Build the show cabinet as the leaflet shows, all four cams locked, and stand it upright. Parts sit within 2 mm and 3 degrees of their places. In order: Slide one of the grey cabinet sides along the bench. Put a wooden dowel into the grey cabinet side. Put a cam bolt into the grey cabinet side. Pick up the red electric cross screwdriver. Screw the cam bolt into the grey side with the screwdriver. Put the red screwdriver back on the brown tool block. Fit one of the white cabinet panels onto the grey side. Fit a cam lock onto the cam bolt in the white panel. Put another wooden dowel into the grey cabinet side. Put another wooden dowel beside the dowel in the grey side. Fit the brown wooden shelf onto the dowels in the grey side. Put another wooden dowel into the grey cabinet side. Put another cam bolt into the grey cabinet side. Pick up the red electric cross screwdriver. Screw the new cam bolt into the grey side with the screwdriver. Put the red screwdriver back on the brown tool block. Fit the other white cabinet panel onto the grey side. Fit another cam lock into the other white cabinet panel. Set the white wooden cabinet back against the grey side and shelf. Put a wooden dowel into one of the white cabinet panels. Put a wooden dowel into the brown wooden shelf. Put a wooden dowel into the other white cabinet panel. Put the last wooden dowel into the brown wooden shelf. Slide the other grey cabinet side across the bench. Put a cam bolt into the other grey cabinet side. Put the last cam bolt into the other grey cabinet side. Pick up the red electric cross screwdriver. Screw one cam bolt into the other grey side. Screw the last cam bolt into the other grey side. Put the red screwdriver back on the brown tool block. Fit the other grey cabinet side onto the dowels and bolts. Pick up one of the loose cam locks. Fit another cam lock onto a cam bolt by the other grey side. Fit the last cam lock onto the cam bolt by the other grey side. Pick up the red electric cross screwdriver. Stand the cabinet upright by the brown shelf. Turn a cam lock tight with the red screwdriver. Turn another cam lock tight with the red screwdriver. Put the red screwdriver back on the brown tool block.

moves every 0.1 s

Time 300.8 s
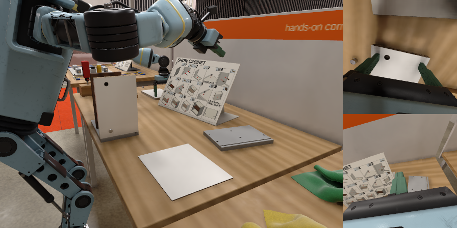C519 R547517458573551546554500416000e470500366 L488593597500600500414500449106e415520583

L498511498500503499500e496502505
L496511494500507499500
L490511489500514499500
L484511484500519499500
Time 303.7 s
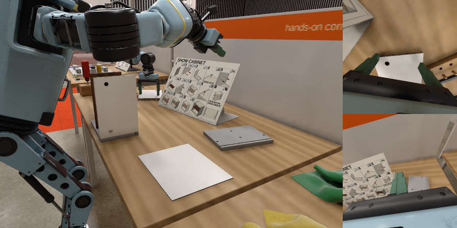C519 R547517459573551546554500416000e470500366 L466588583500600499404500527106e393516604

L506504513500471500500
L504510508500482500500
L501517503500493501500
L500518500
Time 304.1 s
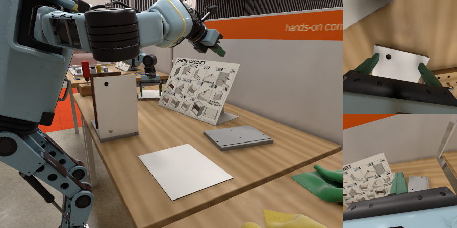C519 R547517459573551546554500416000e470500366 L468591587500600499400500493106e394519603

L500515500500500501500
L499514500
hold
hold
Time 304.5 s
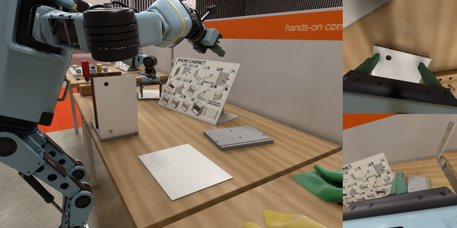C519 R547517458573550546554500416000e470500366 L468593587500600500400500493105e395520602

hold
L502514496499503501500
L505514492499506501500
L507514487500512502500
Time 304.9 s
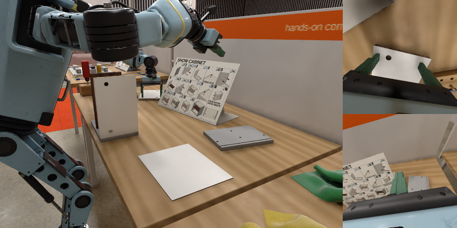C519 R547517458573550546554500416000e470500366 L470593586500600499400500496105e397520601

L505514485500517501500
L498514487499520502500e505502496
L493514489499521502500
L490514493499517502500
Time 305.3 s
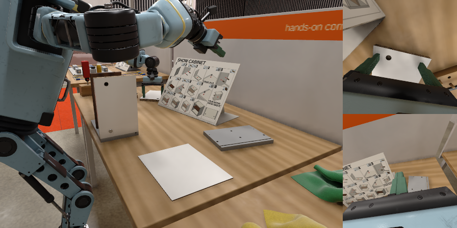C519 R547517458573551546554500416000e470501366 L472593581500600499402500518105e399519600

L491514497499512502500
L493514498
hold
hold
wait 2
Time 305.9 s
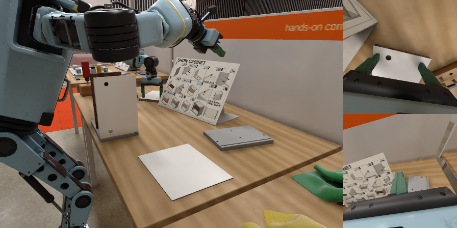C519 R547517458573550546554500416000e470501366 L470593580500600499405500531105e398519600

L493514499500506502500
L490514498499511502500
L487514499499517502500
L485514499499521502500
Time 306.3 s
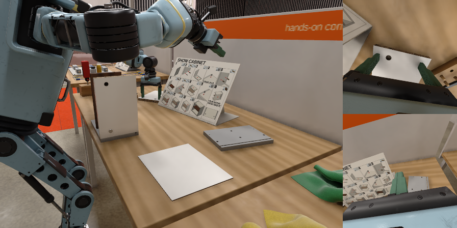C519 R547517458573550546554500416000e470501366 L468593579500600499410500543105e397519601

L486514498499519502500
L489514499499513502500
L492514499499508502500
hold
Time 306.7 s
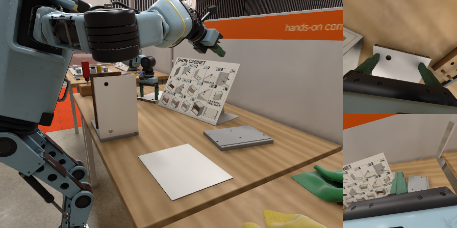C519 R547517458573550546554500416000e470501366 L466593579500600499418500558105e395519603

hold
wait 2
L491514496
L487514490
L481514481
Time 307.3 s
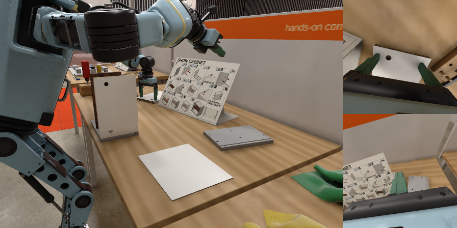C519 R547517458573550546554500416000e470501367 L465593578500600499419500559105e394519603

L476514472499501502500e494505502
L472514466e494506501
L471515465e495508500
L471515465
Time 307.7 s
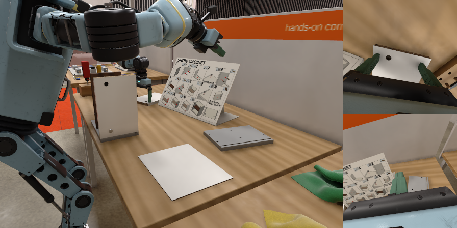C519 R547517458573550546554500416000e470500366 L456593565500600500419500559105e392519604

L471515465499500502500
L470515464
L470515464
L470515464
